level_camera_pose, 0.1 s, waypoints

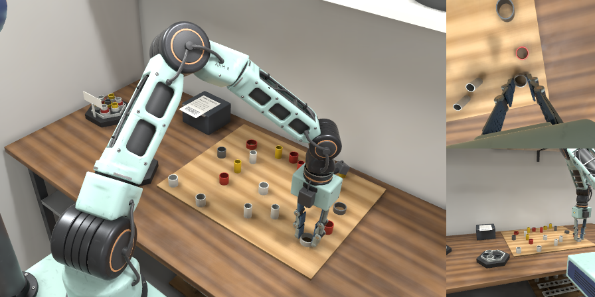R 213 868 815, 0 100 0, 78 0 -62, 33. Base. Camera 907, 1 60 80, 100 -1 0
R553717454500600500578500438033 B500500500

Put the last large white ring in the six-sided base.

R553714454500600500579500438029
